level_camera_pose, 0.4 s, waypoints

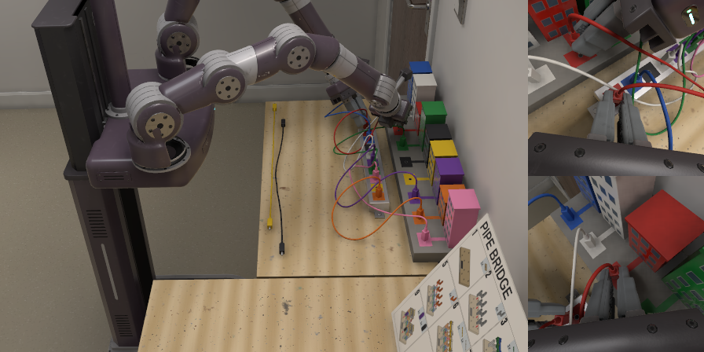R 309 980 1505, 33 76 56, 85 1 -52, 11. L 219 986 1525, 44 77 -46, -72 -1 -70, 11. Base. Camera 1049, -3 61 79, 100 5 0
R577745626533576556585501448011 L555747631544577454428499430011 B500500500

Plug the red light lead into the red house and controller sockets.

R577747626533576556585501448000 L556747630544577454428499430000
